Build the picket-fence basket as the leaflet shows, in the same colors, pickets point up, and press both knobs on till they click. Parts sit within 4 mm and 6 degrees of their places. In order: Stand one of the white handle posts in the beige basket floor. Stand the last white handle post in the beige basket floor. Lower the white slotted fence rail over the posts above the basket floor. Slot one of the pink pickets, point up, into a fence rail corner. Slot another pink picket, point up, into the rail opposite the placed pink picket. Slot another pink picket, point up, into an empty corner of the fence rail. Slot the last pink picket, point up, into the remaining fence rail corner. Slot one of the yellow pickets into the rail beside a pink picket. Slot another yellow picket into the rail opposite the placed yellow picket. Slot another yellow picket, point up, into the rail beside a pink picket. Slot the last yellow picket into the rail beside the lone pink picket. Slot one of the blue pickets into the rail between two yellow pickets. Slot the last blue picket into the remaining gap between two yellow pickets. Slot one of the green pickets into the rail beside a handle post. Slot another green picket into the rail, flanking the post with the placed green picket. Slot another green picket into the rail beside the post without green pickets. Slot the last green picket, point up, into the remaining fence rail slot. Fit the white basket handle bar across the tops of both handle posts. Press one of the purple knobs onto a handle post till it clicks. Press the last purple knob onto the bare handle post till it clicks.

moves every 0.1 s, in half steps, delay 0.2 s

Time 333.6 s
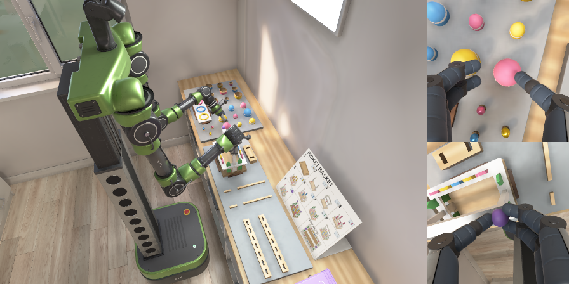C545 R507773503501599516500516401008t500487642i512514645m488511645e436747434 L496800599539587529541512409043t500531645i512470646m488471646e403748540

hold
R498516498
hold
Rt500523488i500480492
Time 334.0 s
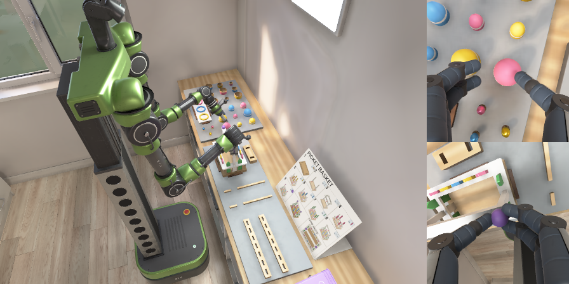C545 R507773503501599516500516401008t500486643i512513644m488511645e436747434 L496799599539587529541512409043t500531645i512470646m488471646e403748540

hold
R496514497
R497500495
R497482495
